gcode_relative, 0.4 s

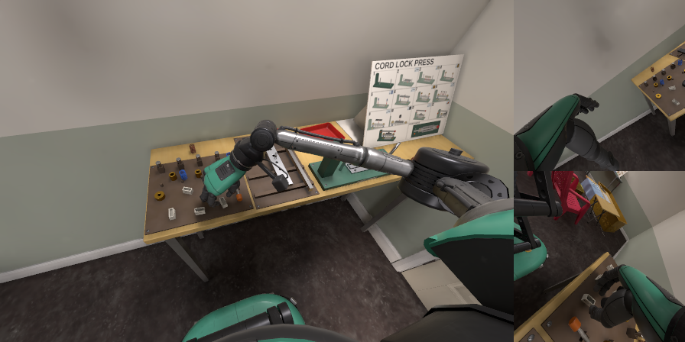R 423 -38 39, 20 5 -98, -25 97 0, 25, tips 15 27 124, 24 67 125, 6 67 125, -10 40 66, -22 39 60. L 351 349 370, 0 0 -100, -100 0 0, 96, tips 15 12 123, 21 -106 124, 4 -106 125, -13 -107 122, -28 -104 102. Base. Head -18 42. Camera 144 -26 480, 60 -23 -77, -31 -95 5

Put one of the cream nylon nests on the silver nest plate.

T1 G91 G1 X-1.2 Y0.0 Z-3.6 A0.4 B-0.1 C-1.0 S25.3
